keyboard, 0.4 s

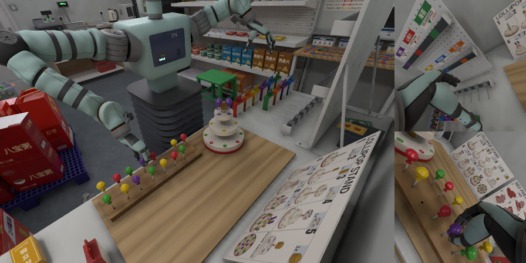R -235 482 479, -5 100 -3, 84 3 -54, 22, tips 12 21 105, 18 55 106, 4 56 105. L 233 220 804, 0 100 0, -96 0 28, 81, tips 13 10 103, 18 -89 104, 3 -90 105. Base. Camera 577, -4 61 79, 100 7 0

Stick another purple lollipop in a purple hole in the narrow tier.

R> a3 r3 s2 i1 l3 x4 thumb 1 0 -1 index 0 2 -1 middle 0 -1 0
